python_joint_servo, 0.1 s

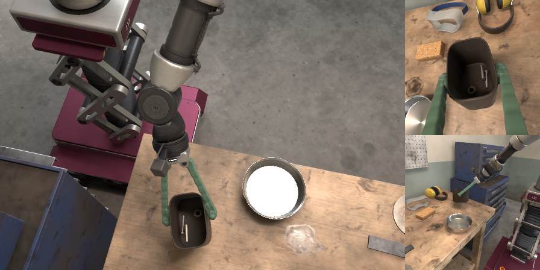R joints 9 58 -51 119 145 33 87, 425 -486 124, 33 -61 -72, -94 -31 -16, 80. Torso joints 321. Camera 484 -634 932, -8 38 -92, 98 21 0
arm.servo_j([0.163, 1.004, -0.895, 2.074, 2.523, 0.570, 1.510])
arm.gripper.move(0.080)
torso.move(0.321)

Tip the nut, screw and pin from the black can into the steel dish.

arm.servo_j([0.231, 0.854, -0.730, 2.044, 2.378, 0.436, 1.653])
arm.gripper.move(0.071)
